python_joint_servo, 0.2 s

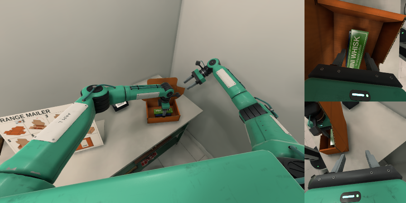R joints 52 45 -37 65 100 -91 -78, 691 -365 175, 3 70 -71, 100 -5 -1, 62. L joints 78 -8 -102 66 83 -76 -18, 568 -166 51, 0 0 -100, -100 6 0, 58. Torso joints 744. Base. Head -9 49. Camera 134 -15 672, 65 -10 -75, -15 -99 0
right.servo_j([0.916, 0.780, -0.638, 1.131, 1.742, -1.594, -1.357])
right.gripper.move(0.062)
left.servo_j([1.359, -0.135, -1.785, 1.144, 1.448, -1.319, -0.318])
left.gripper.move(0.058)
torso.move(0.744)
base.move(0.000, 0.000, 0.000)
head.move(-0.152, 0.848)

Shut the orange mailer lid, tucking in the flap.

right.servo_j([0.916, 0.780, -0.638, 1.132, 1.743, -1.594, -1.356])
left.servo_j([1.377, -0.126, -1.769, 1.166, 1.456, -1.339, -0.310])
